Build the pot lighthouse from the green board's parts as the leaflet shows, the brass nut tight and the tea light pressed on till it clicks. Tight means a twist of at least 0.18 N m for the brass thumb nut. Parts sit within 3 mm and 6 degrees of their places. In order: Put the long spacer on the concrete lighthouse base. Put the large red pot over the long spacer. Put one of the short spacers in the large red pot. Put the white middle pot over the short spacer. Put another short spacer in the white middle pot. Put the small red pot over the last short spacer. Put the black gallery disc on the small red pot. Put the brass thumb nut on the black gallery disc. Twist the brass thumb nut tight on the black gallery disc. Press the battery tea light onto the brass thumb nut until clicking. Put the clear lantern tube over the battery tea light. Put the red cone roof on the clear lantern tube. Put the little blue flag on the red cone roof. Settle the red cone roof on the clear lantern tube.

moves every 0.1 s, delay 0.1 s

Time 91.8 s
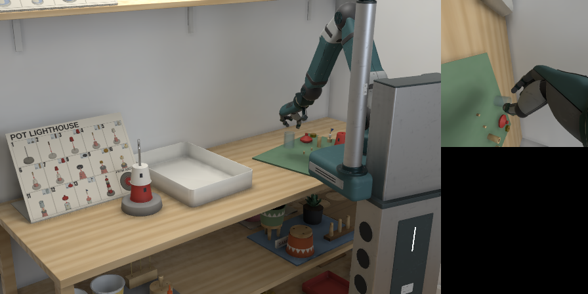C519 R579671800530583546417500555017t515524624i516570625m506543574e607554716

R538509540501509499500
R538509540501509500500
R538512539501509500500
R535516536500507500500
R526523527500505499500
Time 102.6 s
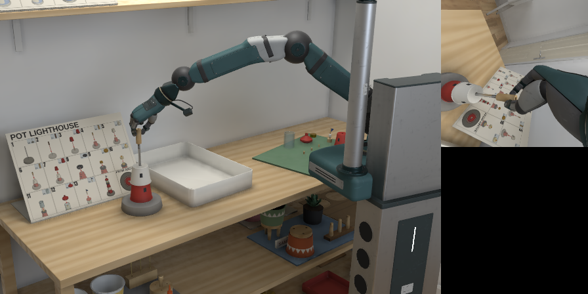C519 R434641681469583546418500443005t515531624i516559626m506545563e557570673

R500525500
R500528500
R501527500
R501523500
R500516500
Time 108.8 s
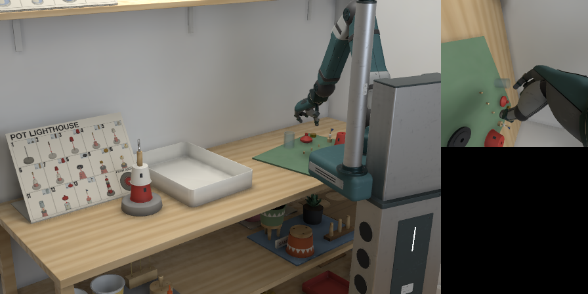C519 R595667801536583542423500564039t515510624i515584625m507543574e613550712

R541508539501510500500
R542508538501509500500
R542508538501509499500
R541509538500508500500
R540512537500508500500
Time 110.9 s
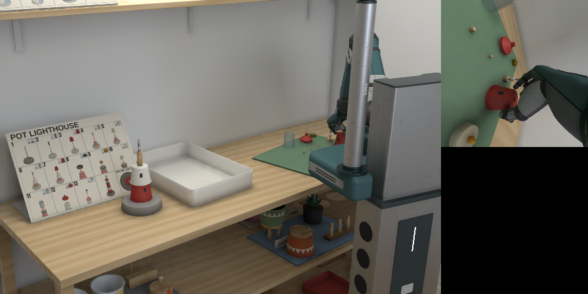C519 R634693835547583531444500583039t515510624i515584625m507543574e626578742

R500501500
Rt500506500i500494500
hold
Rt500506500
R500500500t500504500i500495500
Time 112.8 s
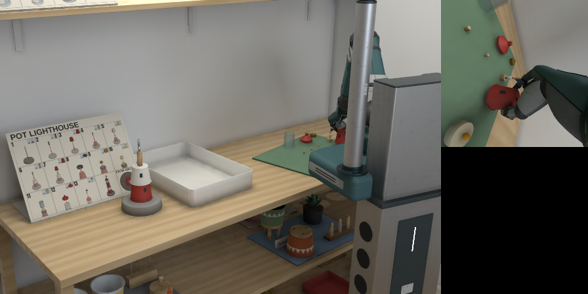C519 R635687835546583531445500583029t515515625i515576626m507543569e626574739

R484467488500497500500
R473473479500495500500
R464483473500493500500
R459488470500492500500
R458490469499492500500
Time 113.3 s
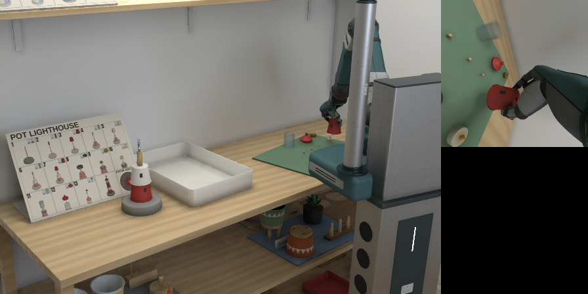C519 R621675825544582536437499578029t515515625i515576626m507543569e621563730

R458490469499492500500
R458489469500491500500
R457489469500491500500
R457490469499491500500
R457490469499490500500
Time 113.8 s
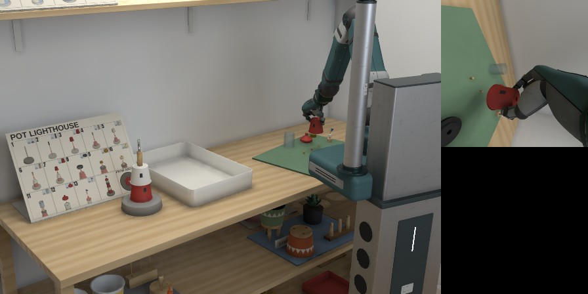C519 R596668807537583543424500565029t515516625i515576626m507543569e613553716

R457490469500490500500
R457489468500490501500
R456489468499489501500
R456490468499489500500
R456490468500488500500
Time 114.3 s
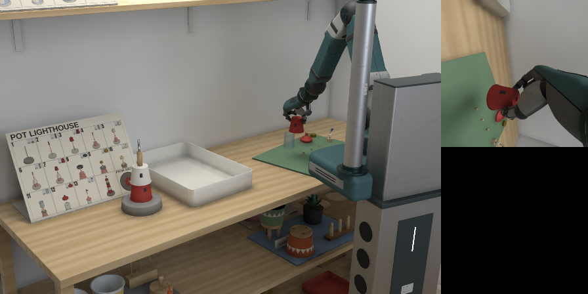C519 R573663790527583549413500549029t515516625i515576626m507543569e608547704

R456490468500488500500
R456490468499488500500
R456489468499488501500
R456489468500488501500
R456490468500488501500
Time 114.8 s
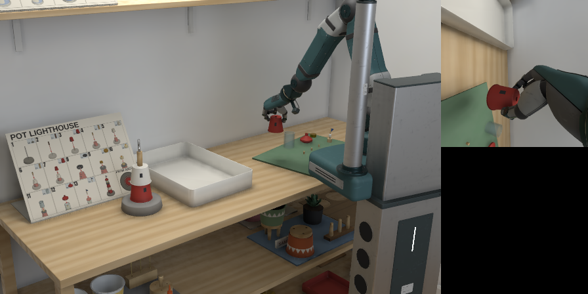C519 R550657774516582554404500528029t515516625i515576626m507543569e605544694

R456490468499488500500
R456489467499488500500
R456489467500488501500
R456489467500489501500
R456489467499489500500
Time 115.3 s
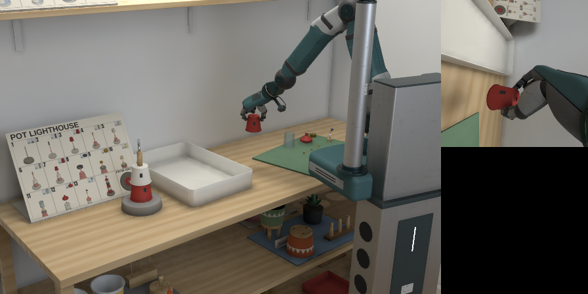C519 R527651758504583556400500507029t515516625i515576626m507543569e602544688

R456490467499489500500
R456490467500489501500
R456489467500489501500
R456489466500490500500
R456489466499490500500
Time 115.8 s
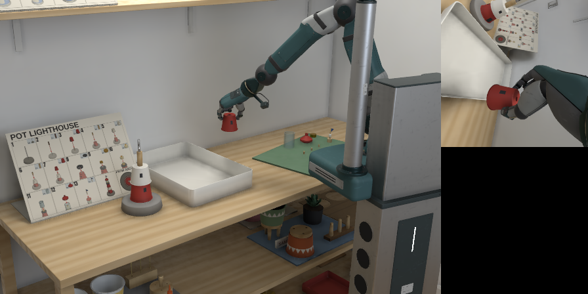C519 R504645741493583556401500487029t515516625i515576626m507543569e597545685

R457490467500491500500
R457490467500491501500
R457489467500491501500
R457489467500491501500
R458489467500492500500
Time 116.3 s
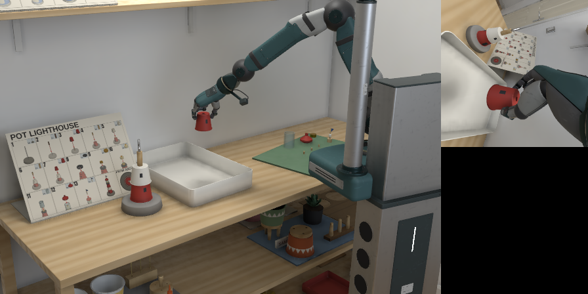C519 R481639725483583554405500470029t515516625i515576626m507543569e588548683

R458489467499492500500
R458489467500493501500
R459490467500493501500
R459490467500493501500
R459489468500494501500
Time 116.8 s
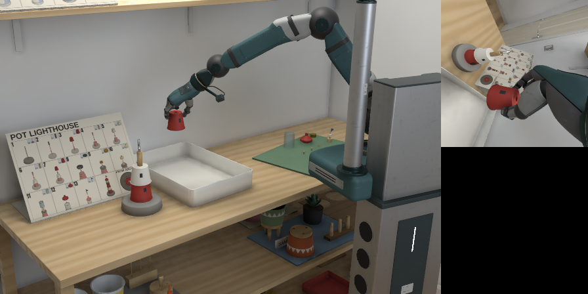C519 R458633708476583551410500457029t515516625i515576626m507543569e575554680

R460489469500494500500
R466491472500495500500
R472493477500496501500
R480494484500497501500
R488496489500498501500
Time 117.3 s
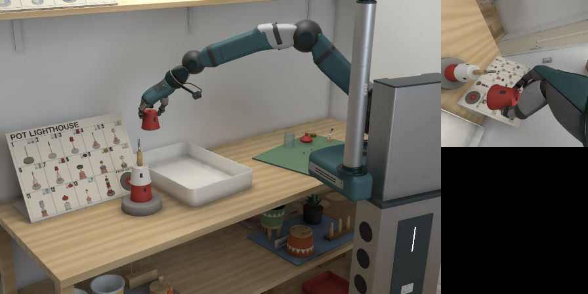C519 R440629695472583548414501450029t515516625i515576626m507543569e564563678

R494498494
hold
hold
hold
R498501494500499500500
R496502486500498500500
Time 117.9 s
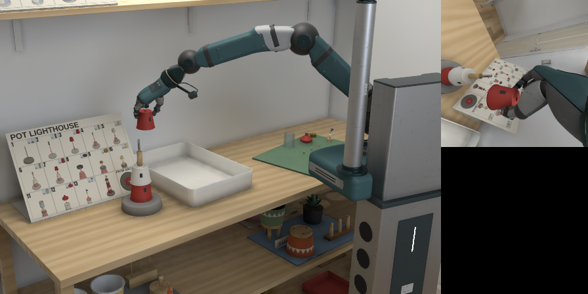C519 R438628693471583548414500449029t515516625i515576626m507543569e563564677

R493504476500496500500
R491506471500495500500
R493516477
R496527485500498501500
R498532493500499501500
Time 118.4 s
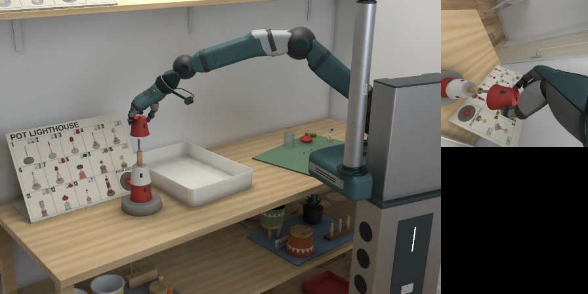C519 R435634682469583546417500444029t515516625i515576626m507543569e559568673

R500531498
R500524499
R501516499
R501508500
hold
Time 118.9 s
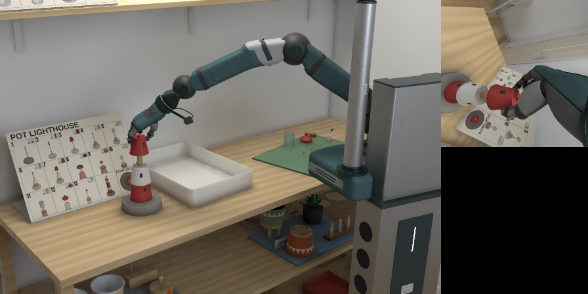C519 R434647681468583546418499443029t515516625i515576626m507543569e556571673

hold
hold
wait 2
R500502499
R500504499
R500505500
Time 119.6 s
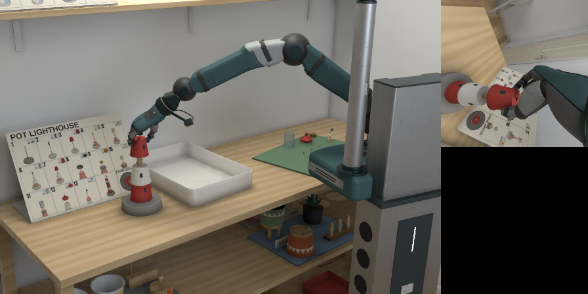C519 R434648680468583546418499443029t515516625i515576626m507543569e556572673

R500505500
R500506500
R500505500
R500503500
hold
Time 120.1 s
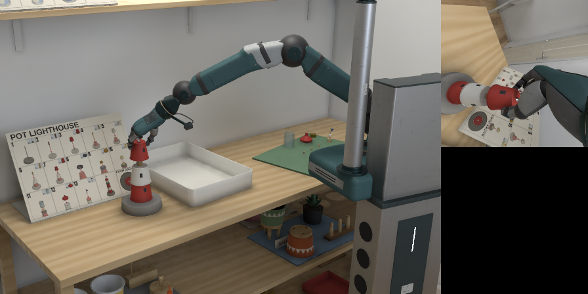C519 R434651681468583546418499443029t515516625i515576626m507543569e555573673

hold
hold
R501505500
R501511500
R500514500
R500514501
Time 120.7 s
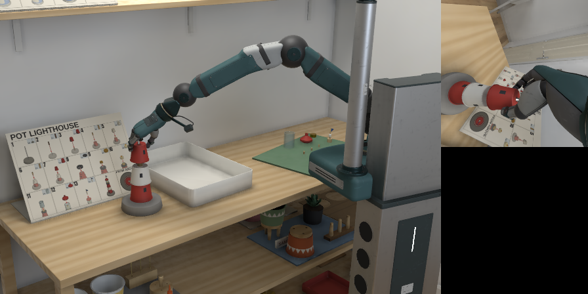C519 R434653680468583546418499443029t515516625i515576626m507543569e555573673

R500512501
R501509500i500498500
Rt500501500i500499500
Rt500499500i500501500
R500501500t500496500i500503500
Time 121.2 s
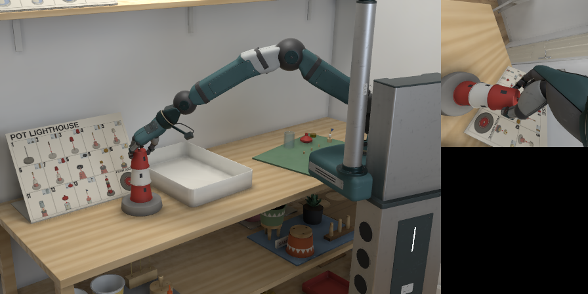C519 R434659681468583546418499443029t514515625i515577626m507543569e553575673

Rt500494500i500505500
Rt501494500i501506500m500500502
Rt501498500i500504500m500500504
hold
Rm500500503
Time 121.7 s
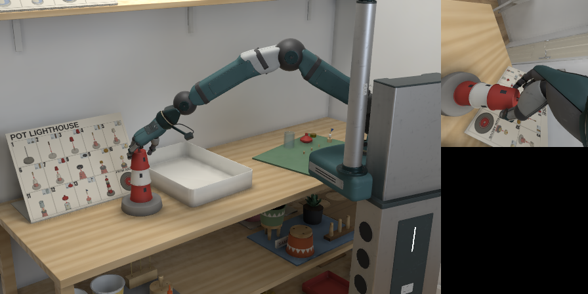C519 R434659681468583546418499443038t515510625i515583626m507543572e553575673

hold
hold
R503495496500499500500
R507490490
R512483484500498500500
R516477480500497500500
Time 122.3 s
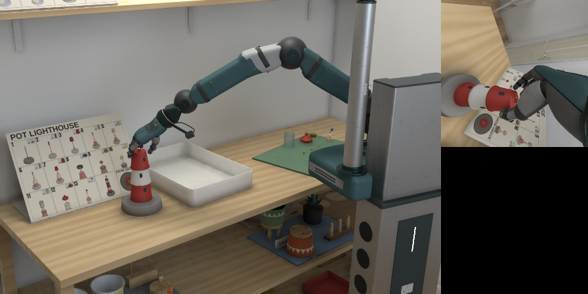C519 R436656678467583545419499442038t515510625i515583626m507543574e556571672

R519468480500497499500
R523463483500497499500t500495500i500505500
R533470495500499499500
R541482510500502499500
R543496522499504500500
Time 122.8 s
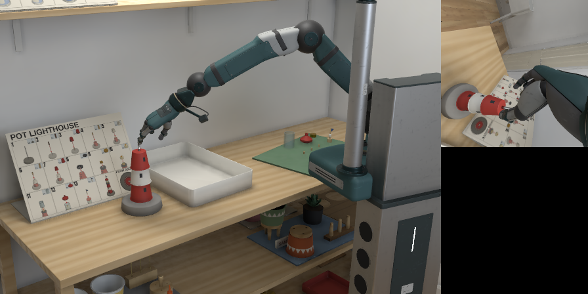C519 R450640671465583544421500439043t515507625i515587626m507543574e571556670

R542507529500505500500
R540512532500506499500
R540512534500507499500
R541512534500507499500
R541512534500507499500
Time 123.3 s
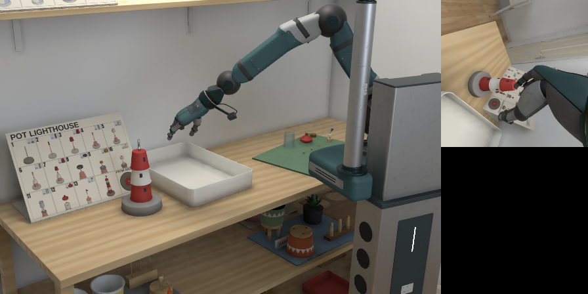C519 R473644686470583547415499447045t515506625i515588626m507543574e586548674

R540512534500508499500
R540512534500508499500
R540512534500509499500
R541512534500509499500
R541511535500510499500
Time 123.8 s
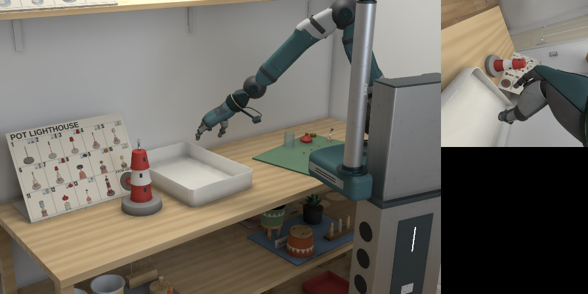C519 R495651703477583550408499460045t515506625i515588626m507543574e596544677

R540511535500510499500
R540512534500510499500
R540512535500511500500
R541511535500512500500
R541511535500512499500
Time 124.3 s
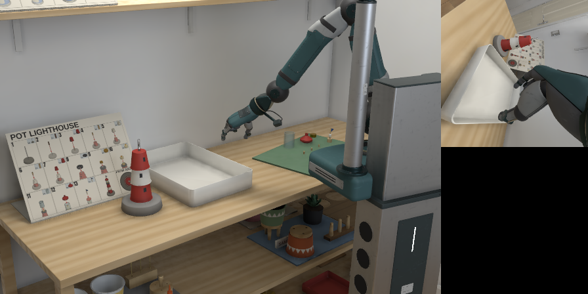C519 R518657720488584553402499479045t515506625i515588626m507543574e603542680

R541512535500512499500
R541512535500513499500
R541512536500513499500
R541512537500514499500
R531509530500511500500
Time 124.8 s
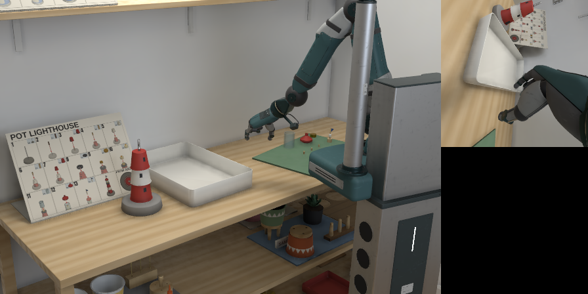C519 R540663737501584554400500502045t515506625i515588626m507543574e606542684

R516504516
R505500507501501499500
hold
R501500502
hold
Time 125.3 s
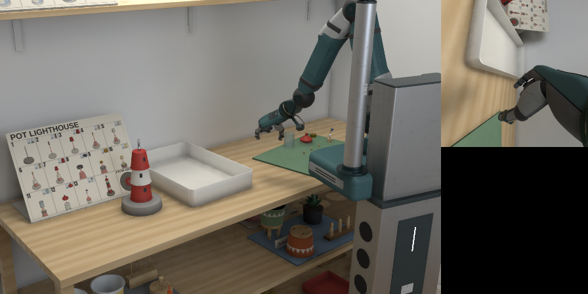C519 R546665743505584554400500510045t515506625i515588626m507543574e606542686

hold
hold
R504501505500502500500
R509502512500505500500
R515504520500507500500
R520505527500509500500
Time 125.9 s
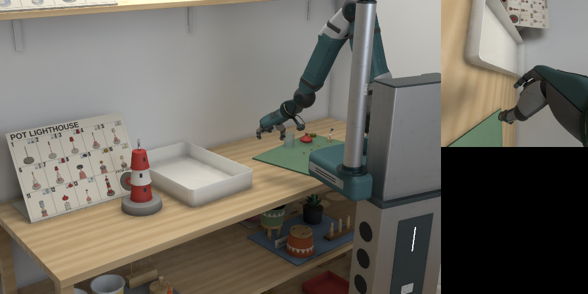C519 R549666746508584553401500514045t515506625i515588626m507543574e605543688

R526507535500512500500
R531507540500514500500
R534508541500514500500
R536509540500514500500
R538510539500514500500
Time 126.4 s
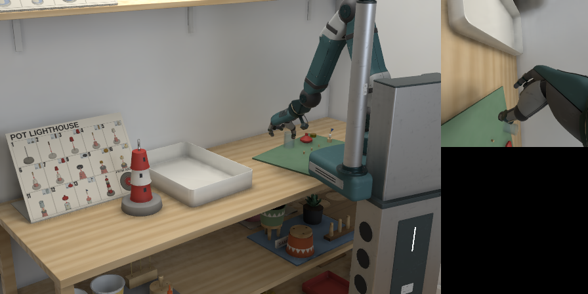C519 R564670765519585549407500537045t515506625i515588626m507543574e605546699

R540510538500513500500
R542511536500513500500
R543511533501513500500
R546512529501512500500
R548513526500512499500
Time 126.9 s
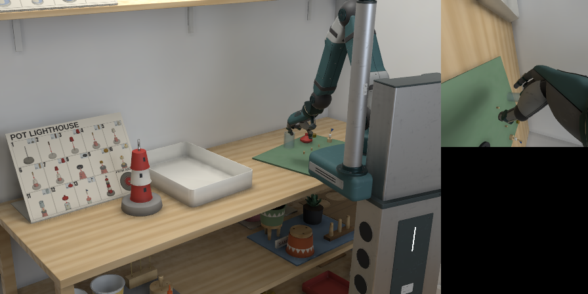C519 R586676783530585543419499558045t515506625i515588626m507543574e609551711

R549514522500512499500
R549515519501512500500
R548518519501512500500
R544522518500510499500
R533526514500507499500
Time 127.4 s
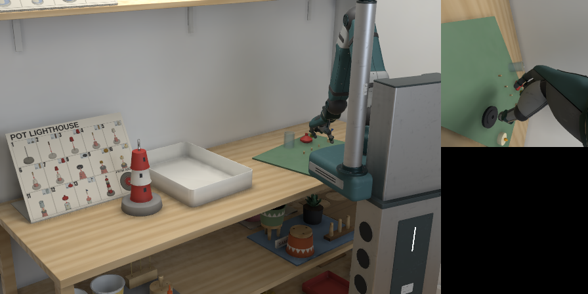C519 R611685794539585535433500575045t515506625i515588626m507543574e617558724

R521528509500505500500
R512523506
R506515504
R503507501
R502502500501500500500
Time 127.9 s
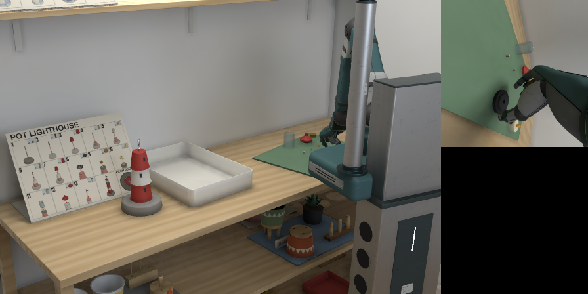C519 R619696798541585532438500579045t515506625i515588626m507543574e619566733

R501500500
R500500500500500500500
R500500500
R502504502
R503508503500501500500
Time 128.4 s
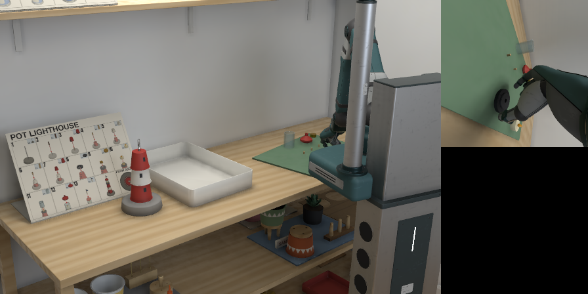C519 R619697798542585533438500579045t515506625i515588626m507543574e619567733

R504510504
R505511504500501500500
R504511503500501500500
R503508503
R502504501
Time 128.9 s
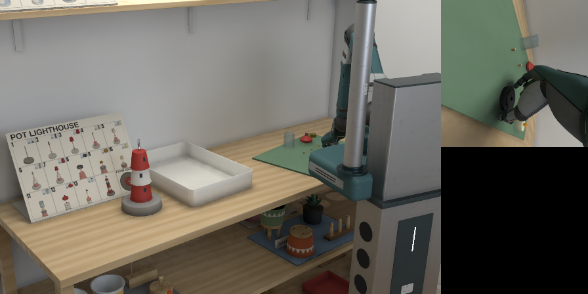C519 R622703800542585532440500580045t514505625i515588626m507543574e620571737

hold
Rt501504500i500497500
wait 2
Rt501504500i501496500
hold
Rt502504500i501496500
Rt502504500i501495500
hold
Rt501504500i500495500
Rt501499500i500495500
hold
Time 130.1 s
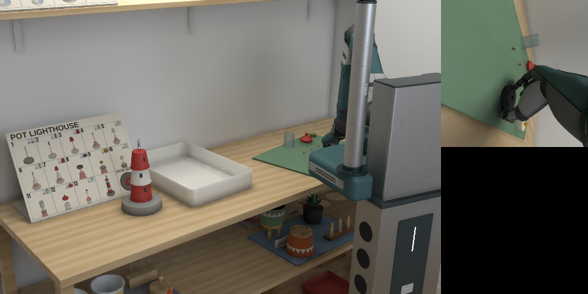C519 R622703800542585532440500580037t514510624i515582625m507543574e620571738

Ri501495500
Rt502504500i501497500
Rt502508500i501493500m500500498
Rt502512500i502490499m500500497
Rm500500497
Rt502511499i502488498m500500497
Rt502511499m500500497
Ri501489499m500500497
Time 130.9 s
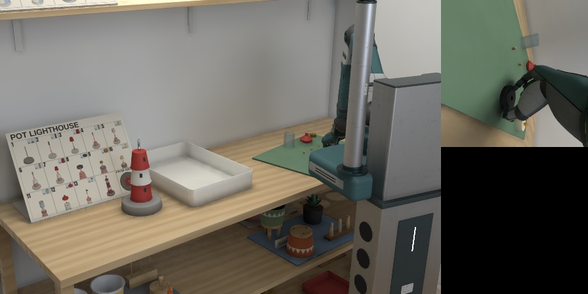C519 R622703800542585532440500580034t514512624i515579625m507543569e620571738

hold
Rm500500497
R500501500
R500496500
R500490500m500500497
R500482499
R498475498
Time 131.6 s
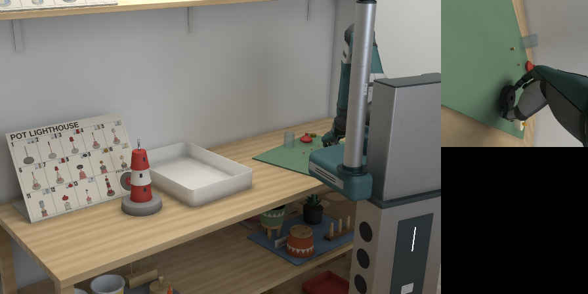C519 R622700800542585532440500580034t515512624i515579625m507543565e621568735

R489469496500498500500t500511499m500501499
R478467492500495500500
R465473487500492500500
R456482482499490500500
R451487481499488500500
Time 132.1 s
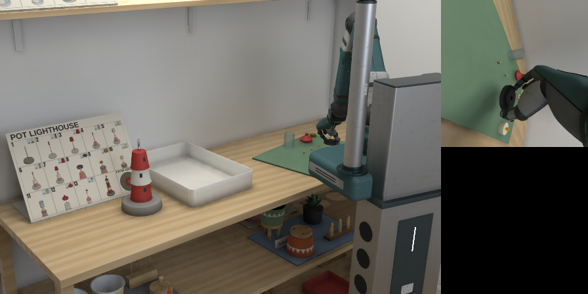C519 R610684796539585536433500574035t515512624i515579625m507544563e615556721

R449488481500488500500
R449488480500488500500
R448488480500487500500
R448488480500487500500
R448488478499487501500
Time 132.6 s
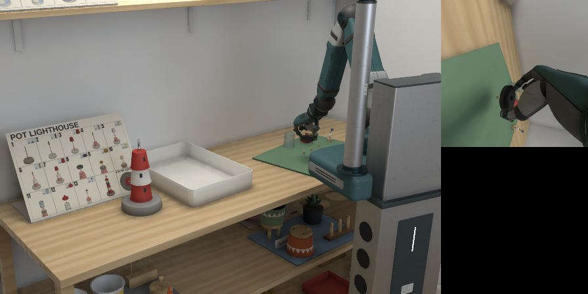C519 R583677786530585544417500556035t515512624i515579625m507544563e606552712

R449488477500488501500
R450488476500487501500
R450488474500487500500
R450487473499487500500
R451487472499488501500
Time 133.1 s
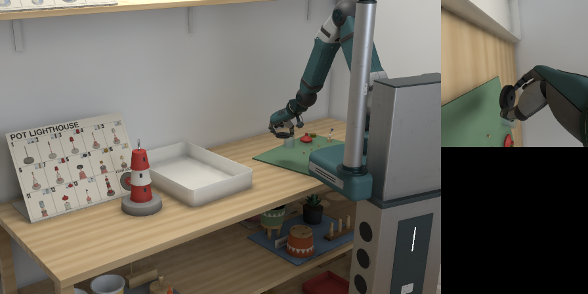C519 R557671774519585550406500535035t515512624i515579625m507544563e600548702

R452488470500488501500
R454488469500487500500
R454487467500487500500
R455487466500488501500
R455487465499488501500
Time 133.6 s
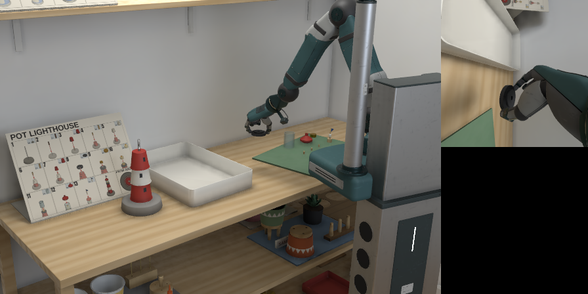C519 R532664759507585553401500513035t515512624i515579625m507544563e597547694

R456487464499488500500
R457488464500488500500
R457488463500489501500
R457488463499489501500
R458487463500489500500
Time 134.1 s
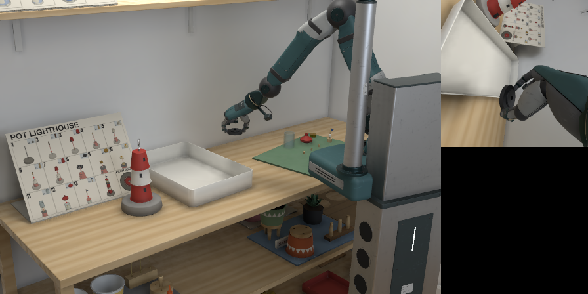C519 R511657743496585553400500493035t515512624i515579625m507544563e594546689

R458487463500490500500
R458488463499490501500
R458488463500490501500
R458487464500491500500
R459487464499491500500
